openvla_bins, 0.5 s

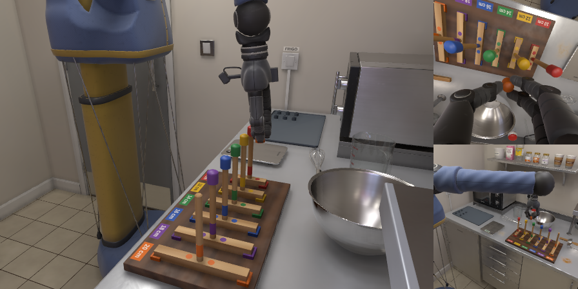R 107 -30 791, 12 93 36, 19 -38 91, 8, tips 0 -15 175, 15 17 178, -15 13 177. Base. Camera 498, 0 -93 -38

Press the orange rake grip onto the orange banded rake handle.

79 143 46 128 128 128 0 128 128 128 128 128 128 128 128 128 128 128 128
